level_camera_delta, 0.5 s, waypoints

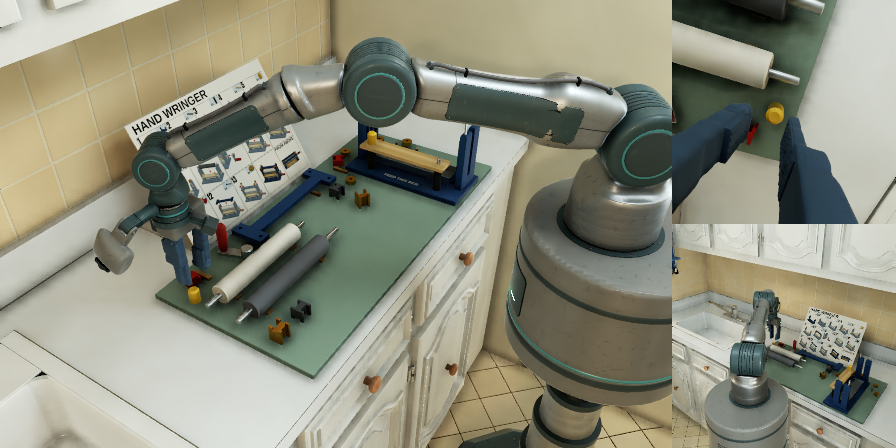R -292 767 879, 1 100 0, -54 1 -84, 32. Base. Camera 852, -1 60 80, 100 2 0

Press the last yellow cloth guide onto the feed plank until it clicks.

R497508497500501501501 B500500500
